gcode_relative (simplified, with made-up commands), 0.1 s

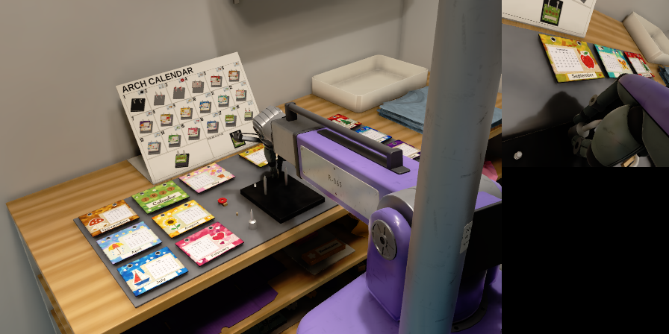R 689 -243 48, 0 1 -100, 61 -79 -1, 10, tips 13 36 121, 24 62 123, 6 60 122, -8 28 65, -16 31 56. Base. Camera -244 536 785, 69 -51 -51, -63 -78 -6

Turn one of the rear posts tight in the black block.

G91 G1 X1.3 Y0.0 Z-0.1 A0.0 B-0.2 C-10.9 S0.0
